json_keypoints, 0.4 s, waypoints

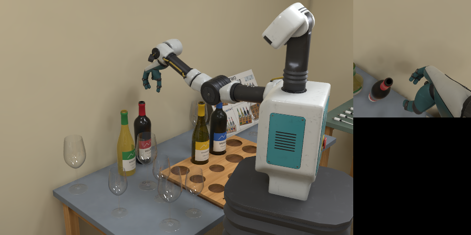R 674 -479 354, 0 0 -100, 94 -34 0, 50, tips 15 14 124, 24 80 125, 6 79 125, -10 40 66, -22 39 60. Base. Camera -156 1169 989, 37 -85 -39, -92 -40 0
{"arm": {"points": [674.4, -479.4, 473.8, 641.4, -467.1, 353.8, 707.6, -491.3, 353.8], "thumb": [14.9, 13.9, 124.4], "index": [23.9, 79.6, 125.4], "middle": [6.3, 79.2, 124.9], "ring": [-10.1, 40.3, 66.2], "little": [-21.6, 38.8, 59.7]}, "base": [0.0, 0.0, 0.000]}

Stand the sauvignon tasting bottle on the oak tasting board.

{"arm": {"points": [674.2, -479.8, 473.5, 641.1, -467.4, 353.5, 707.5, -491.7, 353.5], "thumb": [14.9, 13.2, 124.3], "index": [23.2, 79.9, 125.3], "ring": [-10.1, 40.4, 66.3], "little": [-21.3, 38.8, 59.8]}, "base": [-44.2, -58.4, 0.188]}
